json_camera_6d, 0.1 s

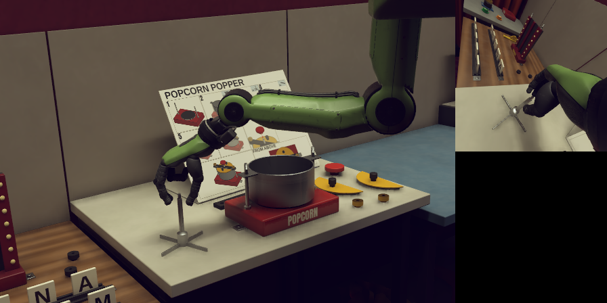R -99 95 1200, -6 95 29, -99 -9 12, 28, tips 15 26 124, 23 68 125, 6 69 125, -10 40 66. Base. Camera 528, -5 -96 -28
{"arm": {"position": [-0.099, 0.095, 1.200], "rotation": [-0.141, 0.282, -0.949, -0.988, -0.094, 0.119], "gripper": 0.028, "thumb": [0.015, 0.026, 0.124], "index": [0.023, 0.068, 0.125], "middle": [0.006, 0.069, 0.125], "ring": [-0.010, 0.040, 0.066]}, "base": [0.000, 0.000, 0.000]}

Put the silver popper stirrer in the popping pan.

{"arm": {"position": [-0.097, 0.111, 1.204], "rotation": [-0.140, 0.282, -0.949, -0.989, -0.093, 0.119], "gripper": 0.028, "thumb": [0.015, 0.025, 0.124], "index": [0.023, 0.068, 0.125], "middle": [0.006, 0.069, 0.125], "ring": [-0.010, 0.040, 0.065]}, "base": [0.000, 0.000, 0.000]}
